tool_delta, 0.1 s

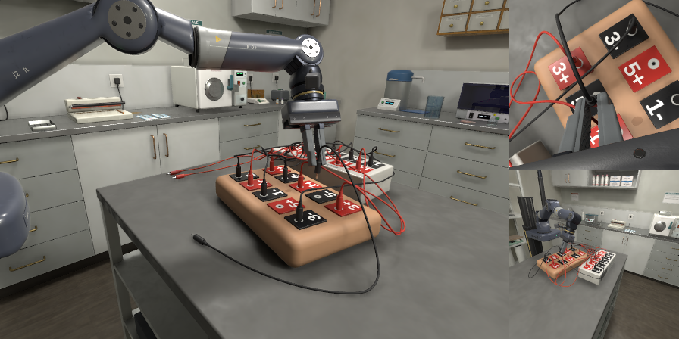R 130 179 562, 13 89 -43, -97 2 -25, 11. Base. Camera 1170, 1 34 94, 100 -2 0

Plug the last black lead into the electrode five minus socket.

R492500513500511498489 B500500500
